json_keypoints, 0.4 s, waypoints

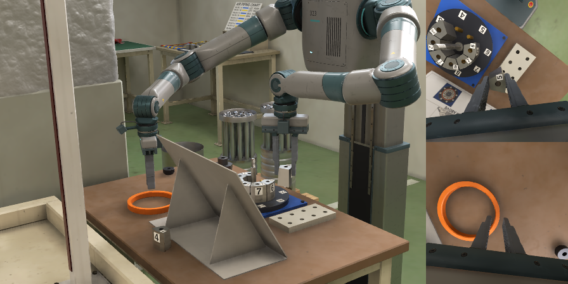R 703 -203 47, 0 0 -100, -38 -92 0, 28. L 458 192 146, 0 1 -100, -68 74 1, 38. Base. Camera 1532 1497 725, -51 -81 -28, -84 54 -3
{"right": {"points": [703.1, -202.6, 167.0, 712.0, -180.6, 47.0, 693.6, -224.6, 47.1]}, "left": {"points": [458.5, 191.5, 266.5, 438.9, 213.5, 146.6, 477.8, 171.1, 146.3]}, "base": [0.0, 0.0, 0.000]}

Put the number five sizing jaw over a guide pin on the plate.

{"right": {"points": [702.8, -203.7, 166.9, 711.8, -181.6, 47.0, 693.5, -225.6, 46.9]}, "left": {"points": [420.1, 62.1, 254.8, 398.5, 71.1, 134.8, 442.0, 52.8, 134.9]}}
